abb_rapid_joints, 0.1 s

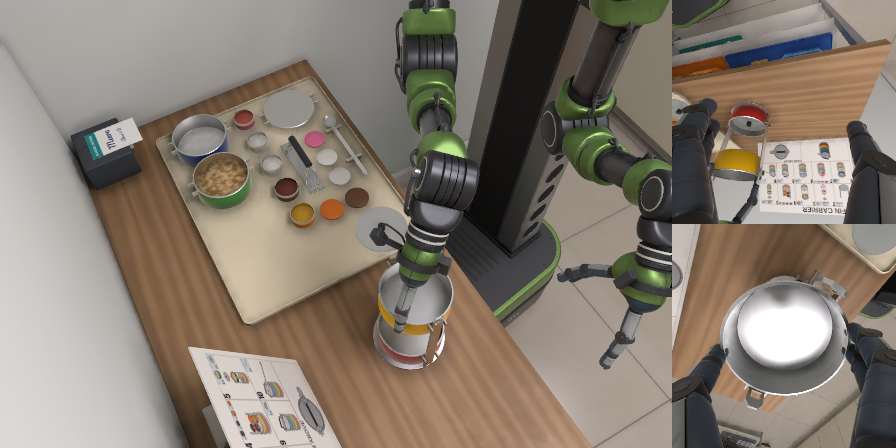R joints -50 38 74 -16 -75 -156, 524 269 199, 0 0 -100, -90 -43 0, 118, tips 0 -68 146, 12 68 147, -12 68 147. L joints 58 -8 137 16 -85 -161, 343 477 203, 38 -19 -91, 45 89 0, 126, tips 0 75 145, 12 -74 147, -12 -74 147. Torso joints 658. Base. Camera 879 571 1139, -30 -44 -85, -79 62 -4
T_ROB_R: MoveAbsJ [-50.5,38.3,74.0,-16.3,-75.4,-156.4], vmax, fine, tool0;
T_ROB_R: g_MoveTo 118.2;
T_ROB_R: Set_thumb [0.0,-67.5,146.1];
T_ROB_R: Set_index [11.5,67.8,146.9];
T_ROB_R: Set_middle [-11.5,67.9,147.2];
T_ROB_L: MoveAbsJ [58.3,-8.3,136.8,15.7,-84.6,-161.2], vmax, fine, tool0;
T_ROB_L: g_MoveTo 126.1;
T_ROB_L: Set_thumb [0.0,75.2,145.4];
T_ROB_L: Set_index [11.5,-74.1,146.5];
T_ROB_L: Set_middle [-11.5,-74.1,146.5];
Set_torso [657.8];
Set_base [0.0,0.0,0.0];

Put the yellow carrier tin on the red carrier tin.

T_ROB_R: MoveAbsJ [-50.4,36.3,69.8,-16.8,-69.3,-154.6], vmax, fine, tool0;
T_ROB_R: g_MoveTo 103.6;
T_ROB_R: Set_thumb [0.0,-54.4,149.2];
T_ROB_R: Set_index [11.5,54.9,149.9];
T_ROB_R: Set_middle [-11.5,56.7,150.0];
Set_base [0.0,0.3,0.0];
